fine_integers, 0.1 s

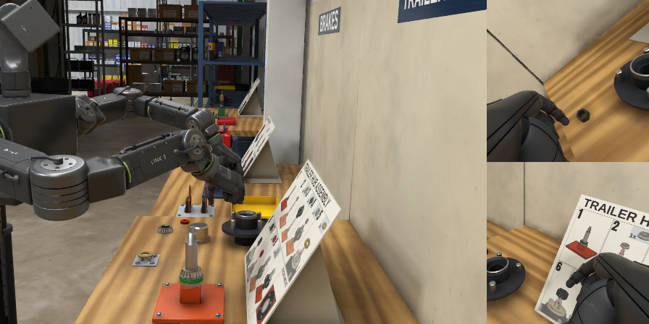R 550 73 1017, -16 45 -88, 93 36 1, 38, tips 13 4 105, 13 73 106, 5 37 62, -9 34 55, -18 33 50. L 459 430 970, 0 -11 -99, -98 -21 3, 38, tips 13 -5 105, 13 -74 106, 5 -36 62, -8 -34 55, -18 -33 50. Base. Camera 872 -1096 1368, -23 95 -21, 97 24 2
54959,7315,101693,-15250,-22421,-4001,3792,1294,447,10529,1305,7347,10613,508,3650,6231,-862,3400,5517,-1820,3267,4989,45947,42982,97008,23770,-19108,1042,3765,1287,-498,10478,1258,-7402,10554,522,-3644,6184,-797,-3376,5497,-1785,-3272,4994,0,0,0

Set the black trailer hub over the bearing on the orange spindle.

54512,11056,97986,-16565,-20545,-5461,3686,1282,515,10473,1292,7349,10549,507,3647,6177,-863,3401,5403,-1737,3246,5037,48617,41366,95048,21688,-19253,2777,2726,1287,-698,10478,1258,-7002,10554,522,-3644,6284,-797,-3376,5597,-1685,-3272,4994,-5,6,5
